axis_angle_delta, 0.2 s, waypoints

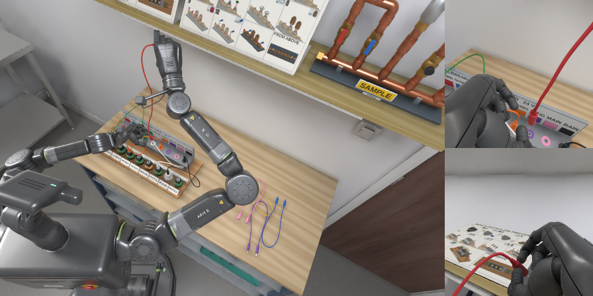R 531 -227 1539, 94 28 -17, 16 5 99, 1, tips 18 35 106, 19 57 108, 6 45 62, -10 43 56, -22 42 50. L 489 -142 1079, 6 -75 -66, -100 -9 1, 13, tips 17 -27 107, 17 -67 108, 6 -44 74, -9 -40 66, -21 -39 59. Base. Camera -186 -363 2035, 56 -10 -83, -2 -99 10

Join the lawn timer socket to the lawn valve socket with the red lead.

right position: 0.0 0.0 0.0; gripper: 0.0; thumb: 0.0 0.5 -0.3; index: 0.1 -0.5 -0.2; middle: 0.0 0.0 0.1; ring: 0.0 0.0 0.0; little: 0.0 0.0 0.0
left position: -0.3 -0.5 -0.1; rotation: -1.00 0.03 0.06 1.2; gripper: 1.3; thumb: 0.0 0.0 0.0; index: 0.0 -0.1 0.0; middle: 0.0 0.0 0.0; little: 0.0 0.0 0.0
base: 0.0 0.0 0.0
